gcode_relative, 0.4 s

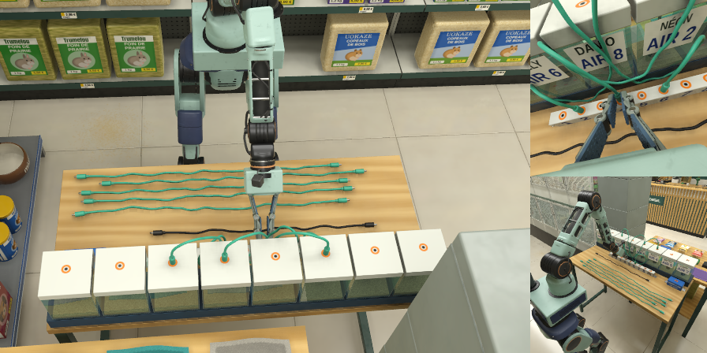R 650 63 874, 71 0 -71, 0 -100 0, 12. Camera 1407 -89 2280, -56 10 -82, 9 99 6

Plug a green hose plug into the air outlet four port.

G91 G1 X-2.8 Y0.3 Z-21.2 A0.0 B2.0 C0.0 S0.1
